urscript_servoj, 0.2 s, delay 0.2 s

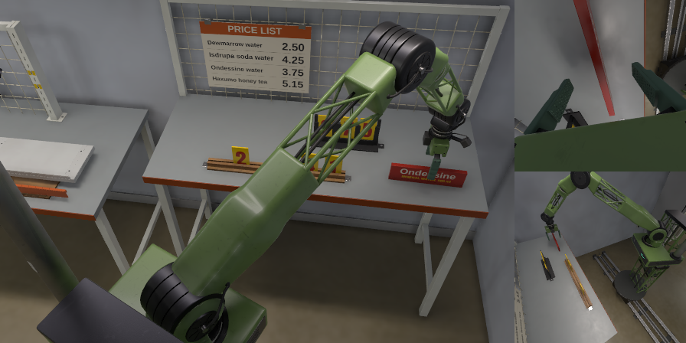R joints 17 59 81 0 40 -128, 966 -278 94, 0 0 -100, -93 -36 0, 104. Torso joints 816. Base. Camera -220 -417 1239, 55 40 -73, 54 -84 -5
servoj([0.2978, 1.0336, 1.4112, 0.0022, 0.6964, -2.2427])
rq_move(1)
set_torso([0.816])
set_base([0.000, 0.000, 0.0000])

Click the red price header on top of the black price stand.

servoj([0.2977, 1.0387, 1.4107, 0.0006, 0.6914, -2.2402])
set_base([0.000, 0.000, -0.0002])
